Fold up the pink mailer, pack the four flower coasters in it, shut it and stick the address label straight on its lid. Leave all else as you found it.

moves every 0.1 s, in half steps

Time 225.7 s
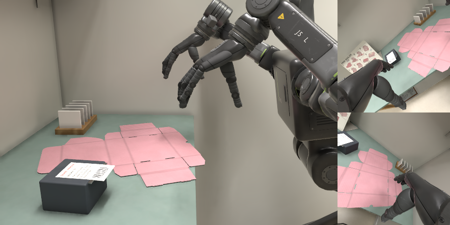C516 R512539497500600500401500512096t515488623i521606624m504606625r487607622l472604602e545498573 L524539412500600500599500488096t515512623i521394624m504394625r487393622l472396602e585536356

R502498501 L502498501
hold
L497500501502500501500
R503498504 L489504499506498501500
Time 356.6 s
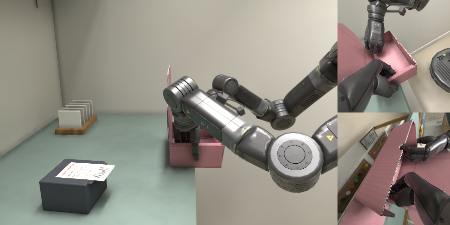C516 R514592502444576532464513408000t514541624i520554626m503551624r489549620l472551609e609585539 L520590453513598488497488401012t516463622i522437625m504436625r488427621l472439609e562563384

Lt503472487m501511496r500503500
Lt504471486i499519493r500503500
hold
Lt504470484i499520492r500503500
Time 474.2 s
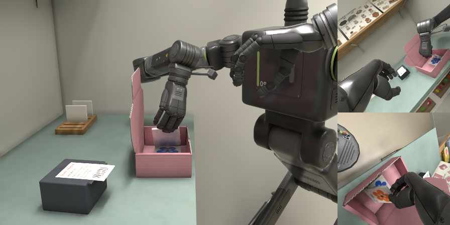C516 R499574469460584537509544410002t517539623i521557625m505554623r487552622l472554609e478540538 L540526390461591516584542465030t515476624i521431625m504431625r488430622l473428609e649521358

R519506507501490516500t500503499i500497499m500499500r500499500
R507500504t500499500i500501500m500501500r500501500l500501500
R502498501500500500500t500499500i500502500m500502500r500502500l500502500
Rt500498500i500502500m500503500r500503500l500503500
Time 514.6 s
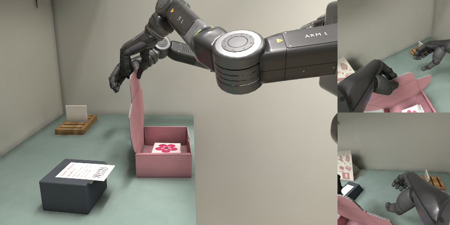C516 R461549505492570429400496508050t515515625i521580625m504580625r488580622l472581609e566534539 L475534474496597524600503501000t515461624i522449625m504448624r487449622l472449610e536516396

R513520497e512508508 Lr501507497l502503499
R518536495 Li497518491
R515528496
hold
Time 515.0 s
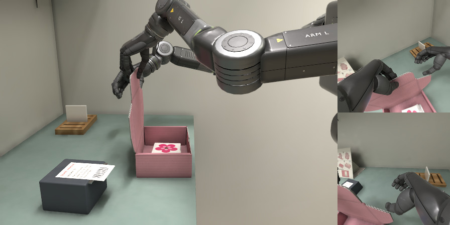C516 R463555504492570429400496508050t515515625i521580625m504580625r488580622l472581609e569537541 L475534474496597524600503501000t515461624i521449625m504448624r487449622l472449610e536516396

L504504497
R506498496 L504510497
R530498499490502502500 L504512497
R552498499481502502500
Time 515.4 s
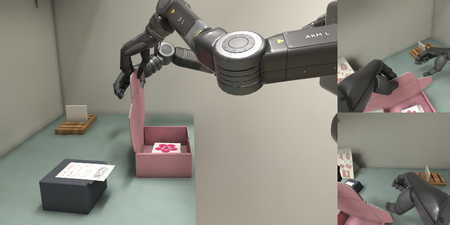C516 R466555504491567427400496509049t516515625i521580625m504580625r488580622l472581609e572539542 L475534474496597524600504501000t515461624i521449625m504448623r487449622l472449610e536516396

R557498488477502502500t499499500 L501510498
R552496472474502503500t499497500
R537498456474500503500
R524498447476500504500t500494500 Lt504466482m501505498r502508496
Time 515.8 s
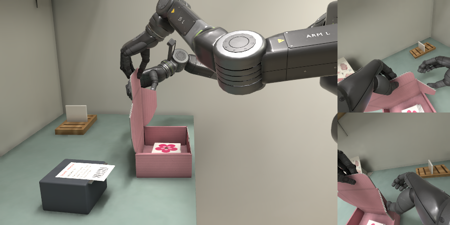C516 R476554499488553416401496511046t513518624i521580625m504580625r488580622l472581609e582548546 L475534474496597524600504501000t515461624i521449625m504448623r487449622l472449610e536516396

R508498444476500504500t501493500
R497498447477500502500t502500500i500498500m500497500r500497500l500498500
R496498462484500501500t503509500i500492500m500492500r500491500l500492500
R500498478491500500500t503512500i500488500m500488500r500488500l500488500 L503510499500498500500
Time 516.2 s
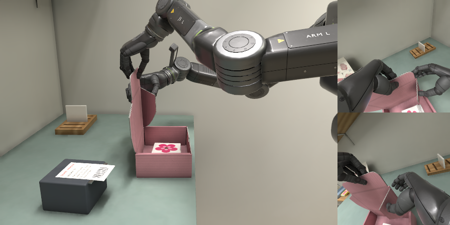C516 R477554490488540409401496512049t512515624i521579625m504578625r488579622l472580609e583554541 L475534474496597524600504501000t515461624i521449625m505448624r487449622l472449610e536516396

R501498485495500502500t502511500i500489500m500488500r500488500l500489500
R502496487495500502500t502497500i500489500m500489500r500494500l500490500
R501496489t502502500i500501500m500502500l500498500
R500498487497500501500t502504499i500502500m500504500
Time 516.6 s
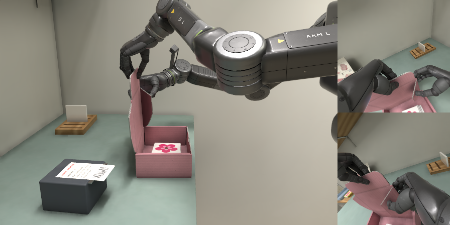C516 R477553488488536407401496512029t514520624i521565625m504564625r488566622l472566609e583555540 L475534474495597524600505501000t515461624i521449625m505448624r487449622l472449610e536516396

R498500486497500501500t502511498i500500499m500501499r500499500l500501500
R498500486t502509499r500496500l500497500
R499498488
R499498488i500499500
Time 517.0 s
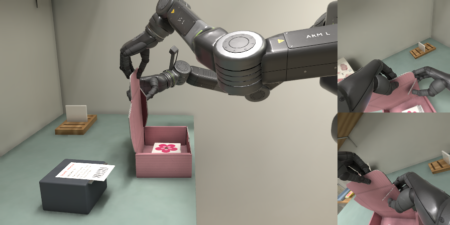C516 R477554485488535407401496512022t514528623i521565624m504566624r488563622l472566609e583556539 L475534474495597524600505501000t515461624i521449625m505448624r487449622l472449610e536516396

R497498487t501503500i500499500m500499500l500498500
R496498489t501503499m500499500r500499500
R497498492i500499500m500499500
R497498492i500499500m500499500r500499500l500499500
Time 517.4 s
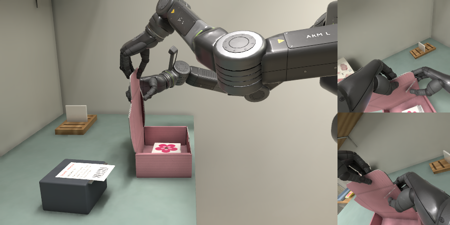C516 R476554484488535407401496512019t514530623i521564624m504565624r488562622l472564609e582556538 L475534474495597524600505501000t515461624i521449625m505448624r487449622l472449610e536516396

R499498493t501503500m500499500 Lt504467483i498517492
Rt501503500i500499500m500499500
Rt501504500i500498500m500499500
Rt501506499i500497500m500498500r500499500l500499500
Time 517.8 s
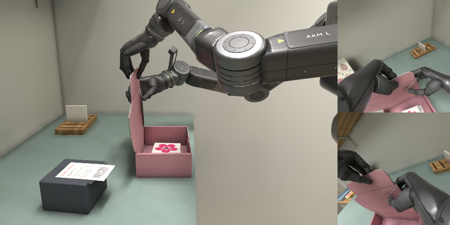C516 R476554483487535407401496512017t515531623i521563624m504564624r488561622l472563609e582556538 L475534474495597524600505501000t515461624i521449625m505448624r487449622l472449610e536516396

Rt501507499i500497500m500497500r500498500l500498500
Ri500497500m500498500
R504498502t501501500i500502500m500502500r500503500l500503500
R505498507t500493501i500508501m500508501r500509500l500509500
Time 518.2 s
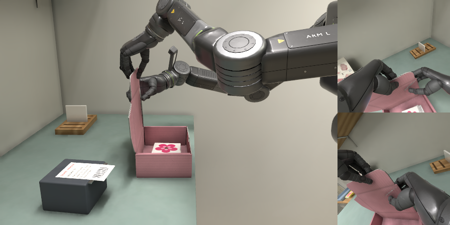C516 R477554483488535407401496512012t515534623i521560624m504562624r488560622l472562609e582556538 L475534474495597524600505501000t515461624i521449625m505448624r487449622l472449610e536516396

R508498511503500499500t500488501i500512501m500511501r500510500l500510500
R511498514507498499500t499488501r500510500l500510500
R511500519510498498500t499491500
R509498522514498498500t500494500 Lt503476490i498512495m500503499r501506497
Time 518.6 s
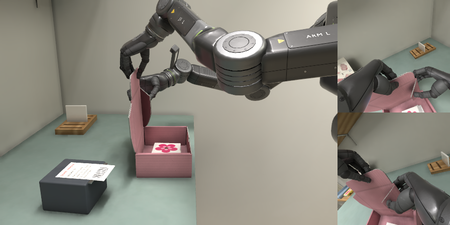C516 R478554487488539409401496511036t515520624i521572625m504572625r488572622l472574609e583555541 L475534474495597524600505501000t515461624i521449625m505448624r487449622l472449610e536516396

R508494529523498498500 L504508497t501493498i500504499m500501500r500502499l500501500
R505490536532496498500t500499500 L504506497t500501500i500499500m500499500r500499500l500499500
R498488541537492498500t500502500 L501502498t500501500i501498500m500499500r500498500l500498500
R490480544537490498500t500504500i500497500m500496500r500496500l500497500 L501494498t500501500i500498500m500498500r500498500l500498500
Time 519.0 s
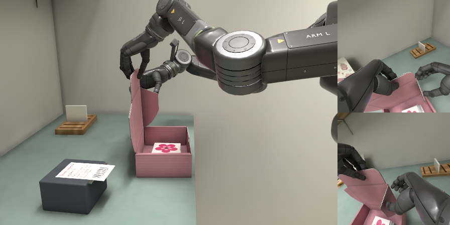C516 R479554495492558419400496507039t515518624i521572625m504572625r488573622l472575609e582548546 L475534474496597524600504501001t515463624i521448626m505447624r487448622l472448610e536516396

R490454538530492497500t500510500i500495500m500495500r500494500l500496500 L499474497t500501500i500497500m500497500r500497500l500498500
R493428523523494498500t500510500m500495500l500495500e470438516 L496454494t500505499i500492499m500493500r500492500l500492500
R495408502522496500500t500504500i500495500m500495500r500495500l500495500 L489450477506500501500t500512499i500487500m500487501r501486500l500487500
R494398479524498501500t500503500l500496500 L477456455513500500500t500517499i500483500m500485501r501482500l500480499
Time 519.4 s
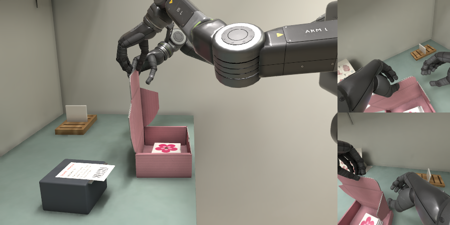C516 R477541502496573431400496501024t515527624i521567625m504567625r488567622l472570609e575535549 L474527473496597525600504502013t515468624i521440625m505440624r487440622l472440610e535513395

R492398449531496500500t500503499m500498499 L464472424520500501500t500518500i500481500m499481501r500482499l500484500e494506435
R491412427536496500500t501516496i500492498m500496498 L458490404524500501500i500486500r500486499l499484500
R491436404536498500500t500501500i500499500m500499500 L463510390529502501500t500506501m499491500l500490500
R496464391535500502500t501508498i500495498m500497499 L472524393530502499500
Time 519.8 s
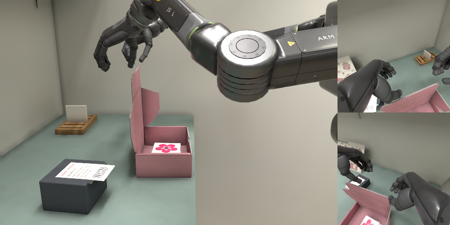C516 R475523488498587451400496498010t515536622i521561624m504563624r488565622l472567609e563520542 L465524454495591542600504502048t515485624i521422625m504422625r487421621l472420610e535518378

R501476385533500501500t500493502i500504501m500502501 L478534396530500499500
R502482387530502502500 L483540403529500501500
R503494385524502501500m500502501 L493560410526502502500
R503506399518500500500 L501576425524498501500e550562431
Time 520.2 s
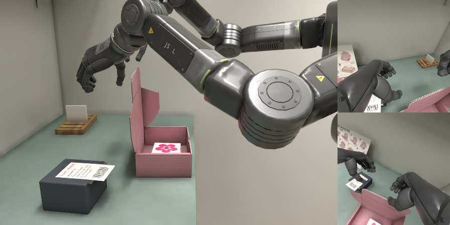C516 R474521464497596472400496498019t515530624i521564625m504564625r488565622l472567609e552512526 L461534433496580560600504502050t515486625i521421625m504421625r488420621l473418610e543532360

R504506442 L508584444524488501500
R504502482502500501500 L512576461523482503500
L512544486513486500500
L506512501504494500500
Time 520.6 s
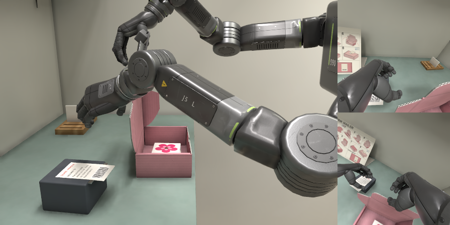C516 R475522456497597476400496498020t515530624i521564625m504565625r488565622l472567609e550511520 L463549424489570571599504512050t515486625i521421625m504421625r488420621l473418610e554544350

hold
hold
hold
R502496501
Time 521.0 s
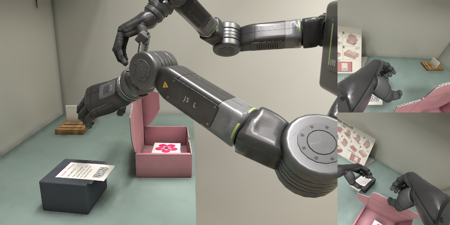C516 R475522456497597476400496498020t515530624i521564625m504565625r488565622l472567609e550511520 L463549425488570571599504513050t515486625i521421625m504421625r488420621l473418610e554544351

R503498504
R505498504
hold
L502498501
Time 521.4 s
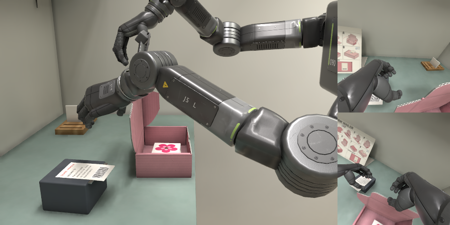C516 R475522456497597476400496498020t515530624i521564625m504565625r488565622l472567609e550511520 L463549425488570571599504513050t515486625i521421625m504421625r488420621l473418610e554544351

hold
hold
R506512501
R511532501500502504500 L504496502501502503500
R511548501e510528516 L504496502500502504500
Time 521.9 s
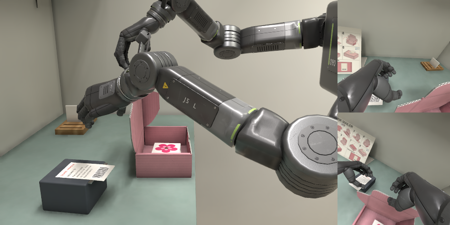C516 R476527456495597476400494499020t515530624i521564625m504565625r488565622l472567609e551514522 L463549425488569571599505512050t515486625i521421625m504421625r488420621l473418610e554544350

R508554502 L504496502
R504540502
R502518501
hold
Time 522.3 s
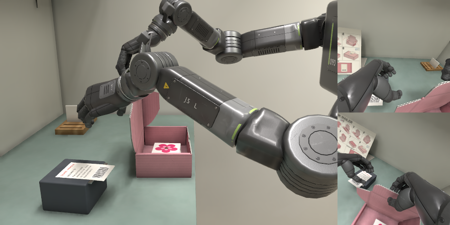C516 R476534456495597476400494499020t515530624i521564625m504565625r488565622l472567609e553518524 L463549425488569571599506512050t515486625i521421625m504421625r488420621l473418610e554544350

Rr500499500l500499500
R504496502t500504500i500495500m500495500r500494500l500494500
hold
Ri500495500m500495500r500494500l500494500
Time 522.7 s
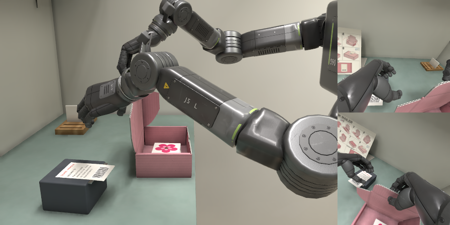C516 R476534456495597476400494499012t516533624i521560625m504560625r488560622l472562610e553518524 L463549425488569571599506512050t515486625i521421625m504421625r488420621l473418610e554544350

Rt500504500i500495500m500495500r500494500l500494500
Ri500495500m500495500r500494500l500494500
Rt499503500i500495500m500495500r500494500l500494500
Rt499504500i500494500m500495500r500495499l501495500
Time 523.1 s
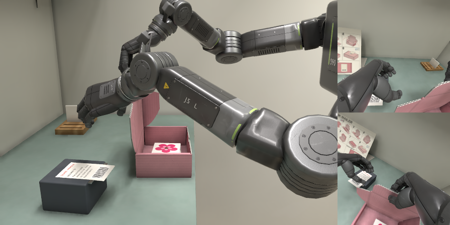C516 R476534456495597476400494499004t515536624i521555626m504555625r488553622l472555610e553518524 L463549425488569571599506512050t515486625i521421625m504421625r488420621l473418610e554544350

Ri500495500m500495500
Rt500501500i500497500m500499500r500499500
Rt501512496i499494497m500498498r500498499l500497500
Rt503525489i499488494m500495496r501497498
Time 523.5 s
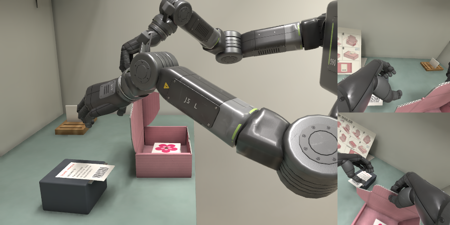C516 R476534456495597476400494499000t515537624i521552626m504552625r487552622l473552610e553518524 L463549425488569571599506512050t515486625i521421625m504421625r488420621l473418610e554544350

Rt504532483i498484491m501492495r501495498
Rt504531484l501497499
Ri497484492m501492496l501496498
Rm500493497 L508512502
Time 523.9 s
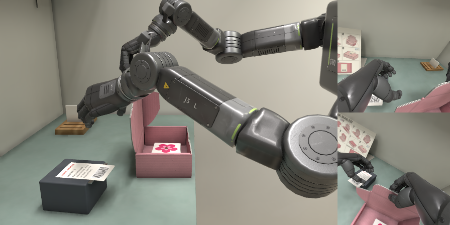C516 R476534456495597476400494499000t516539623i523551625m505551624r488551622l473551610e553518524 L463549425488569571599506512050t515486625i521421625m504421625r488420621l473418610e554544350

L519534503
Rr501495498l502497499 L518534504
L510514503
R502500501
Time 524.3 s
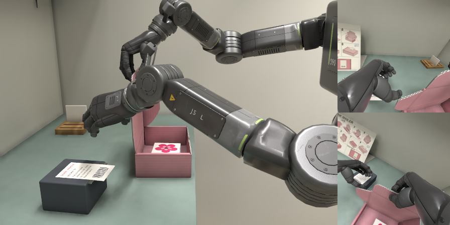C516 R476534456495597476400494498000t515539623i519551625m505551625r488551622l472551610e553518524 L465555425488569571599506512049t515485625i521421625m504421625r488420621l473418610e557547349

R502508501
R504510502 L518498500504500500500
R504510502 L545500500515500501500
L556500508523498503500t499501499
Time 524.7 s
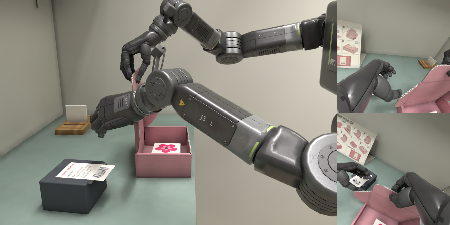C516 R476534456494597475400494498000t515539623i519551625m505551624r488551622l472551610e553519524 L470555426487566574599505512048t516484625i521421625m504421625r488420621l473418610e560550347

L556498521525498503500t499503499
L544496537525498503500
L529496550525500503500t500506500
L515498556525500503500t502506501
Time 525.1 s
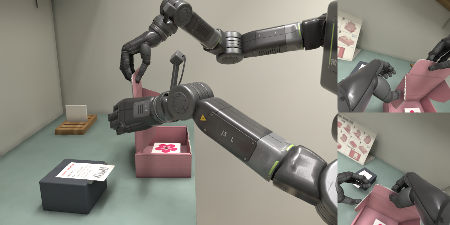C516 R476534456494597476400494498000t515539623i519551625m505551624r488551622l472551610e553519524 L479554434485549586599506515047t512483623i521421625m504421625r488420621l473418610e568558348

Rt504530485l503497499 L501498556525500503500t503504501i500501500l500499500
L497498543519500503500t503497501i500505500m500505500r500505500l500504500
L498498526510500503500l500504500
L500498513506500501500i500505500m500505500r500505500
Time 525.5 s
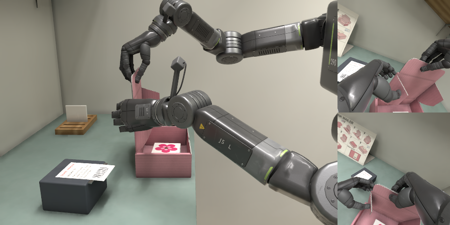C516 R476534456494597475400494498000t515539623i519551625m505551624r488551622l473551610e553519524 L478554441484538591599506515043t513483624i521425625m504425625r488424621l473421609e569563355

L501498512506500501500t502495500i500505500m500505500r500505500l500504500
L501498512t502501500i500505500m500505500r500505500
L503498513504500502500i500505500m500505500l500504500
L501498512i500505500m500505500r500504500l500504500
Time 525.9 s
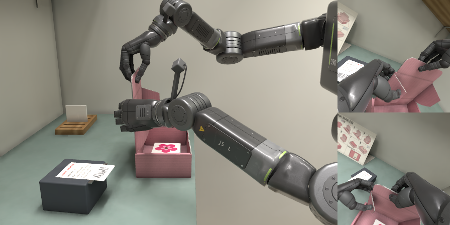C516 R476534456494597475400494498000t515539623i519551625m505551624r488551622l473551610e553519524 L479554443484535592599506515037t514483624i521431625m504431625r488430621l473425609e569564356

L498498513i500505500m500505500r500504500l500504500
L498498513t501500500i500505500m500505500r500504500l500504500
L498498513i500505500m500505500r500504500l500504500
L499498511i500505500m500505500r500504500l500505500
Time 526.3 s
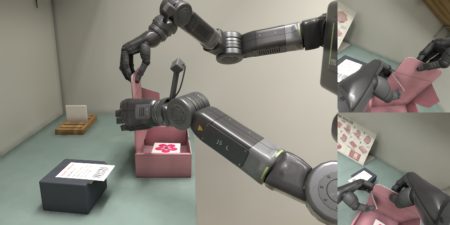C516 R476534456494597475400494498000t515539623i519551625m505551624r488551622l473551610e553519524 L478554445484535592599506515032t514484624i521437625m504437625r488434621l473430610e569564358

L498498508i500505500m500505500r500504500l500505500
L499500506i500505500m500505500r500504500l500505500
L499500506i500505500m500505500r500504500l500506500
L499498506i500505500m500505500r500504500l500506500
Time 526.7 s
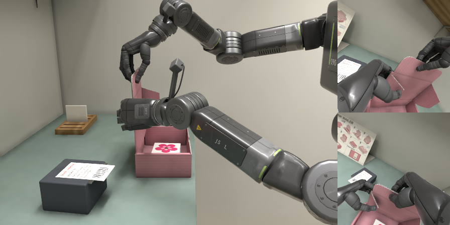C516 R476534456494597475400494498000t515539623i519551625m505551624r488551622l473551610e553519524 L477554447484535592599506515026t514484624i521443626m504443625r488439621l473437610e568564359

L499498506i500506500m500505500r500504500l500506500
L499502506i500506500m500505500r500504500l500506500
L500506504t501494500i500501499m500500499r500506500l500507500
L502508501t501488499i499503498m500500499r500508500l500507500
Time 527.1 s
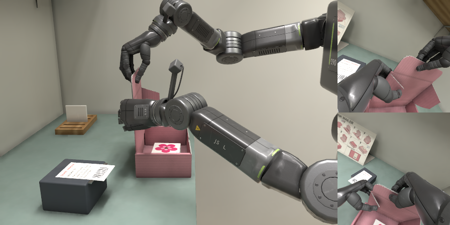C516 R476534456494597475400494498000t515539623i519551625m505551624r488551622l473551610e553519524 L477555447484535592599506515021t515483624i521447626m504447625r488445622l472445610e568564360

Ri500485493r500495497l502496498 L502510501t500487499e500502496
Lt500488498i499506498m500503499r500506500l500505499e500500496
Ri499487494m500494497 Lt499490499i500508498m500504500r500502499l500502499
Rt501531485i493493497m500495498r501496498l501498499 Lt499491499i500508498m500504500r500503499l500502499
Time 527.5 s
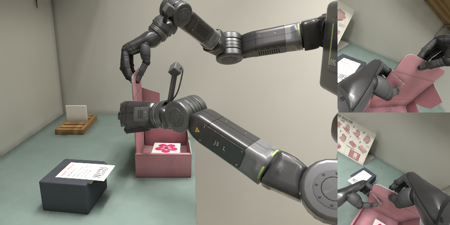C516 R476534457494597475400494498000t517538624i526550625m504550624r487550621l474550609e553519524 L477556447484535592599506515008t515473624i521450625m504449624r487450622l472449609e568564360

Lt499490498i500508497m501504499r501503498
Ri496489495 Lt500489497i499510496m501505499
Rt502529486i498485494m500493497 Lt500489497i499511496m500505499r501503499l501502500
Rt502524490i499488495m500494497r501496498 Lt500488497m500505499
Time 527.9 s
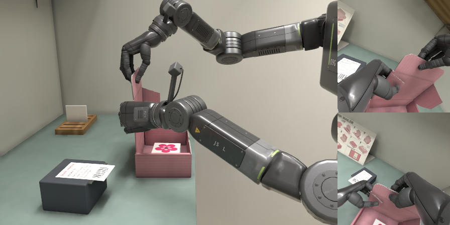C516 R476534456494597475400494498000t516540623i522552625m504551625r487551621l473551609e553519524 L477556447484535592599506515004t515471624i521452625m504451625r488451621l473450609e568564360

R503506499t500509497i499495498m500498499r500498499l500499500 Lt500486496i499512495m500506498r500503499
R505500498502502501500t500500499i500501500m500501500r500501500l500501500 Lt500484496i498513495m501507498r500504498l501502499
R505490498501502503500t500499500i500502500m500502500r500502500l500502500 Lt501483495m501507497l500502499
R504478497t500499500i500503500m500502500r500502500l500502500 Lt500481495
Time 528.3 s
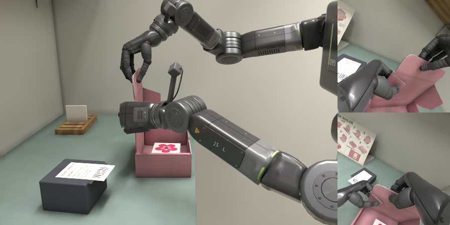C516 R477533456494597476400493499002t515536624i521553625m504553625r487552621l473552609e553519524 L477556447484535592599506515003t516473624i524454624m505454625r487453621l473451609e568564360

R501456498t501500500i500503500m501503500r500503500l500503500 Lt500478494i495511495r501503499
R496442500t501497499i500507500m501506500r500506500l500506500 L504498502t501477493
R471454508494500495500t500490499i500512500m500512500r500512500l500512500 L499504502t501476492i496512494m500506496l501501500
R447480516487498489500t500484500i500516500m500514500r500516500l500515500 L492512503
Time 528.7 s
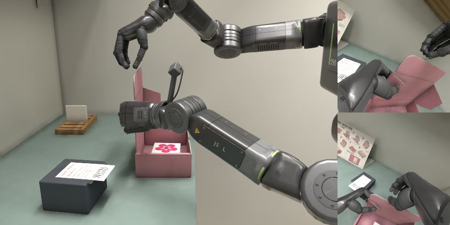C516 R472524457496596473400496499016t515530623i521562625m504561625r487561621l473561610e551513521 L476556447484534593599507514003t515472624i520453624m504453625r488453621l473451609e568564360

R437500520483500489500t499483501i500517500m500516500r500519500l499516500 L487520503t502474491i500514493m500507495r501504498
R438510517480500490500t500490501m500512500r500512500l500511500 L487524503499498497500
R454524511476500495500r500507500l500510500 L494524504t500474490i498517491m502508495l499500500
R477540506472502498500t500502500i500499500m500501500r500499500l500503500
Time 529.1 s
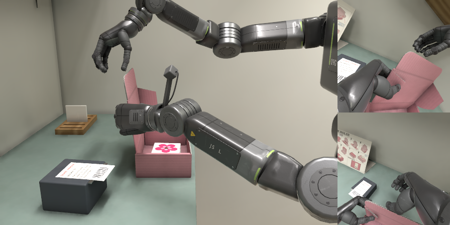C516 R461527458502591458400502498043t515517624i521576625m504575625r487576621l473577610e549512515 L474557447484533593599506515002t519470624i521452625m506453625r488454620l473452609e567564360

R506542505480502495500t500497500i500503500m500504500r500504500l500507500 Lt497473490i498519491m502509495
R530534503489500490500t500494500i500506500m500507500r500507500l500507500e512528526
R547524501498496481500t500492500l500507499 Lt496471489i496520490m499511494
R553524501506496474500t499491500 Lt496469488i497520490
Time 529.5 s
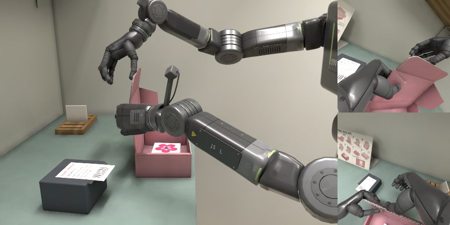C516 R468534459512587452401513497050t517516624i522581625m504582625r487582621l473584609e551518519 L475557447484533593599506515002t519471624i521453624m503454624r488454620l473452609e567564360

R536518500505496480500t498492500
R513510500502498492500t497491500l500501500 Lt501466486i497517491m502507496r500501499
Rt497489500
Rt497489500
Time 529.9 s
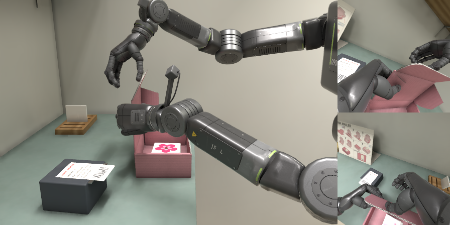C516 R471535459518587454402519497051t517516624i522582625m504582625r487583621l473585609e551517519 L475557447484533593599506514003t518472624i521454624m503454624r488453620l473452609e567564360

Rt497488500
Rt496487500
R504504502501498498500t498495500i499497500m500497500r500497500l500497500
R508510502503498495500t499503500m500499500
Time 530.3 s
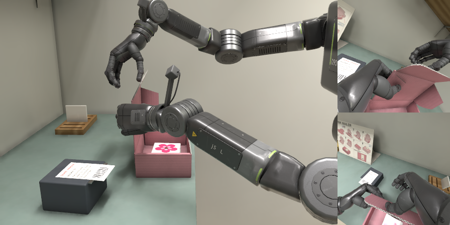C516 R472535458518587454402519497051t517516624i521581625m504582625r487582621l473585609e551517519 L475557447484533593599506514003t518472624i521454624m503454625r488453620l473452609e567564360

R513514502504498493500t499510499i499494500m500498500l500497500
R514518503504498491500t498496500i500499500m500498500
R513520502505496489500t497491501r500499500
R509522500506496487500t495485502
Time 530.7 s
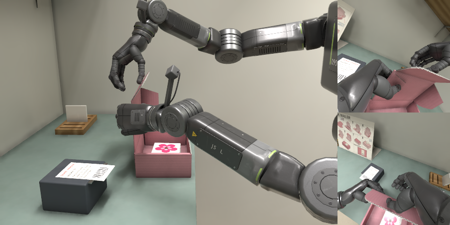C516 R474538459526587457404526496038t518525623i521578625m504579625r487580621l473582609e550517518 L475557447484533593599506514002t519472624i521454624m503454625r488453621l473452609e567564360

R507526499506496483500t495484502
R506530501505496480500t494483501 L493518505
R506528501506496483500t496492501i500497500m500497500r500497500l500497500
R508524502504496487500t497500500i500498500m500499500 L496518505
